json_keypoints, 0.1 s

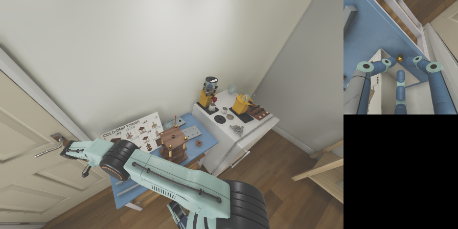R 505 364 53, -2 -26 -96, 97 23 -9, 23, tips 0 -20 146, 17 10 147, -17 10 146. Base. Camera 44 167 811, 58 -37 -73, -54 -84 0
{"arm": {"points": [507.8, 395.5, 168.8, 483.9, 359.1, 54.8, 525.8, 369.0, 51.1], "thumb": [0.0, -19.5, 146.4], "index": [17.0, 9.8, 146.6], "middle": [-17.0, 9.8, 146.4]}, "base": [0.0, 0.0, 0.000]}

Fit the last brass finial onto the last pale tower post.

{"arm": {"points": [507.2, 387.5, 156.7, 483.4, 350.8, 42.9, 525.6, 361.2, 39.1], "thumb": [0.0, -19.2, 146.7], "index": [17.4, 9.4, 147.2], "middle": [-17.3, 9.4, 147.1]}, "base": [-0.1, 0.1, 0.000]}
